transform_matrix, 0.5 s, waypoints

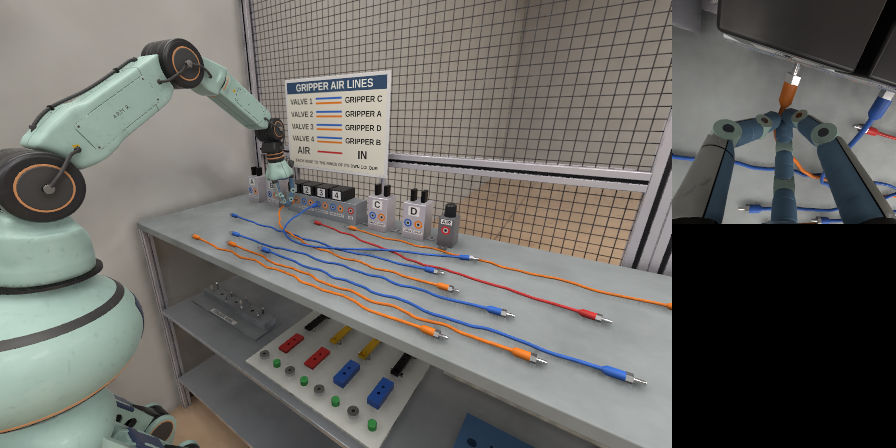R 623 63 57, 13 -6 -99, -24 -97 2, 0, tips 0 -12 147, 9 0 150, 0 0 146. Base. Camera -127 -748 366, 74 58 -34, 61 -79 -2
matrix: 0.962 -0.238 0.132 0.623 -0.233 -0.971 -0.057 0.063 0.141 0.024 -0.990 0.057; gripper: 0.000; thumb: 0.000 -0.012 0.147; index: 0.009 0.000 0.150; middle: 0.000 0.000 0.146
base: 0.000 0.000 0.000

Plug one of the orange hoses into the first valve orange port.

matrix: 0.960 -0.239 0.142 0.634 -0.233 -0.971 -0.057 0.063 0.151 0.022 -0.988 0.058; gripper: 0.042; thumb: 0.000 0.014 0.128; index: -0.032 -0.019 0.112; middle: 0.030 -0.018 0.115
